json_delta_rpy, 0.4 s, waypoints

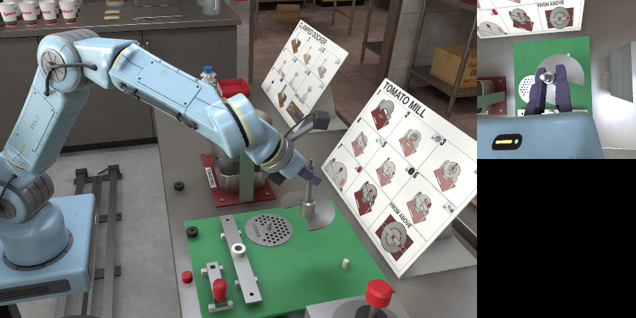R 652 -305 233, 75 5 -66, 11 -99 5, 13. Base. Camera 381 -883 660, 19 83 -53, 98 -22 0

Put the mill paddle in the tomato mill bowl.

{"arm": {"position": {"x": -15.5, "y": 97.4, "z": 67.2}, "rotation": {"roll": 1.1, "pitch": 0.1, "yaw": 5.2}, "grip": 0.10}}
